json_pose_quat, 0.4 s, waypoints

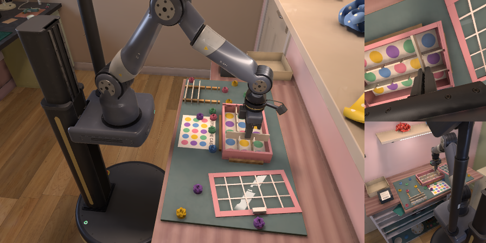R 555 -105 90, 0 0 -100, -1 -100 0, 3. Base. Camera 391 -794 734, -8 75 -66, 99 10 0
{"arm": {"position": [0.555, -0.105, 0.090], "rotation": [0.002, 1.000, -0.005, -0.001], "gripper": 0.003}, "base": [0.000, 0.000, 0.000]}

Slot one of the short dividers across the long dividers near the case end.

{"arm": {"position": [0.555, -0.104, 0.080], "rotation": [0.003, 1.000, -0.001, -0.001]}}
